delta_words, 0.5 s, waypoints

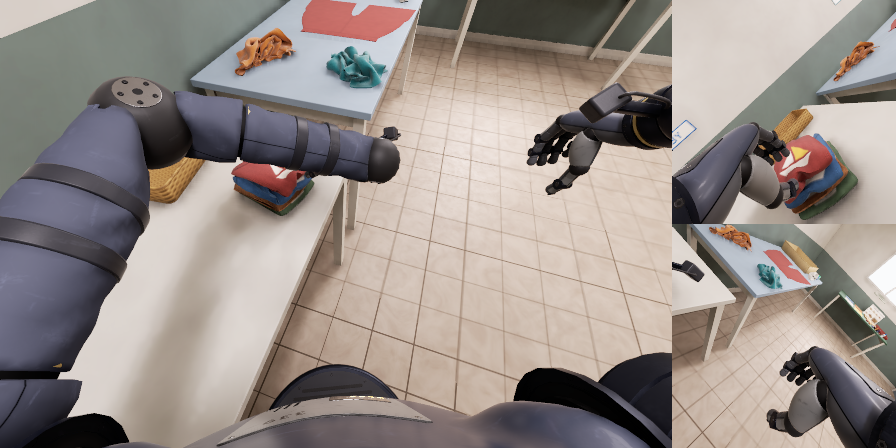R 344 312 323, 0 100 0, 4 0 100, 51, tips 15 14 124, 21 79 125, 4 79 125, -12 80 121, -28 82 109. L -77 415 452, -43 87 26, 67 50 -55, 34, tips 15 -23 124, 21 -71 125, 4 -71 125, -13 -72 122, -28 -74 109. Base. Head -5 55. Camera 554, 0 82 57, 100 0 0

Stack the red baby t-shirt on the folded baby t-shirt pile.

R away 1 tipaway 0 open 1i500500500m500500500l500500500 L right 12 up 38 near 6 tipnear 4 cw 1 tipright 5 close 1t500500500i500500500m500500500r500500500l500500500 B500500499 E495499
